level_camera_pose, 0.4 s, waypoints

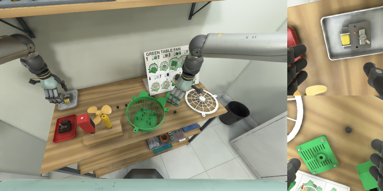R 211 504 415, -1 100 1, -70 0 -72, 106, tips 0 -63 145, 23 61 147, 0 61 147, -23 61 147. L -497 515 434, 0 100 -1, -6 1 100, 86, tips 0 53 145, 23 -51 147, 0 -50 147, -23 -51 147. Base. Head 0 50. Camera 632, 0 77 64, 100 0 0
R553626354499600501430500428106t500500500i500500500m500500500r500500500 L376629359500600499494501600086t500500500i500500500m500500500r500500500 B500500500 E500500

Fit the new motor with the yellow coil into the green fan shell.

R553626354500600501430500428106m500501500 L366638369499600499472501596086m500499500
